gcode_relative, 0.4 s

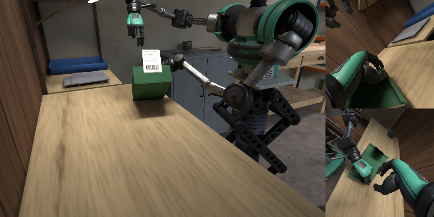R 543 -166 1118, 0 -4 -100, 0 100 -4, 32, tips 15 23 124, 23 70 125, 6 70 125, -10 40 66, -21 39 60. L 542 -145 929, 50 -18 -84, -80 27 -54, 17, tips 24 -29 125, 24 -60 126, 6 -60 125, -10 -40 66, -21 -39 60. Base. Camera 643 912 1241, -18 -90 -40, -98 20 -1

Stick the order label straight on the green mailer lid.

T1 G91 G1 X-8.4 Y78.8 Z-7.2 A-5.1 B-0.1 C0.5 S31.7
T2 G91 G1 X3.7 Y-31.3 Z0.7 A0.0 B0.0 C-3.1 S25.0
T2 M100 (thumb) -4.5 -8.5 0.1
M100 (base) 0.1 0.3 -0.1
